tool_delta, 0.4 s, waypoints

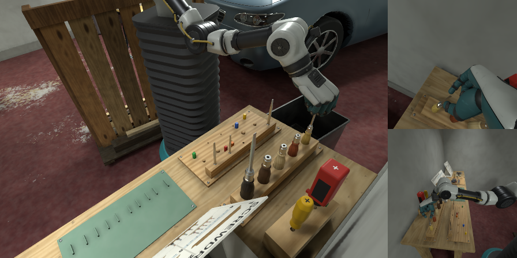R 310 423 498, 16 98 13, 63 0 -77, 8, tips 15 29 124, 16 61 125, 6 44 67, -10 42 59, -22 41 53. Base. Camera 598, -6 68 73, 100 9 0

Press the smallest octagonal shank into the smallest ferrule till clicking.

R500500500500500500501t500500500i500503500m500501504r500498506l501498505 B500500500
